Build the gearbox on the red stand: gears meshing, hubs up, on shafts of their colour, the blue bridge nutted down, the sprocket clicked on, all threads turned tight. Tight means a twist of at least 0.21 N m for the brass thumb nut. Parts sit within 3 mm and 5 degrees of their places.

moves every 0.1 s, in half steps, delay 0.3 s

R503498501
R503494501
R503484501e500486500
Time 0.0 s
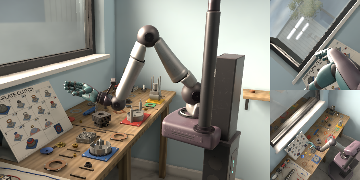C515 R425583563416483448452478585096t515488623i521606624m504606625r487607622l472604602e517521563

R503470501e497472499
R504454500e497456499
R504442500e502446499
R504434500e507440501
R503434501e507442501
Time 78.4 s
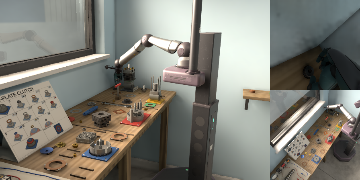C515 R461645830497600499487500599027t516517606i516576608m506544575r490540566l478539560e526543759

R502498499
hold
R502502499500498500500
R502512499500494500500
R502520499500492500500
R502528499500492500500
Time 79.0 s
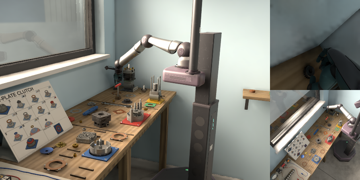C515 R460646830497600500487500599027t516517606i516576608m506544575r490540566l478539560e526543759

R501528497501494502500e496526500
R501526497e494524497
R501520497e495520496
R502512499e496516497
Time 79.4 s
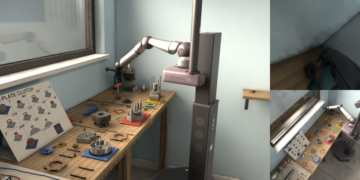C515 R460650830497600499482500598027t516517606i516576608m506544575r490540566l478539560e527546759

hold
hold
R502500499
hold
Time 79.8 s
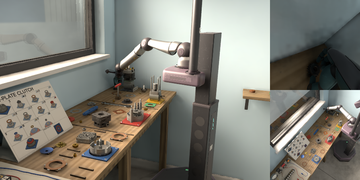C515 R460653830496600500482500598027t516517606i516576608m506544575r490540566l478539560e526549759

hold
hold
hold
hold
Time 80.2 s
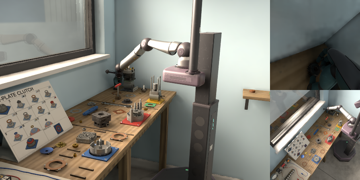C515 R460654830496600500482500598027t516517606i516576608m506544575r490540566l478539560e526549759

R503498496
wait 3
Rt500505500i500495500
hold
Ri500495500
Ri501495500
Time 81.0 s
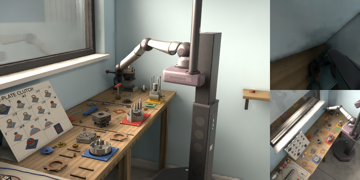C515 R460654830496600500482500598027t516518606i516576608m506544575r490540566l478539560e526549759

Rt501501500i501495500
Rt500501500i500497500
Rt500499500i500499500
Rt500508497i501492496m500500498r500500499l501500498
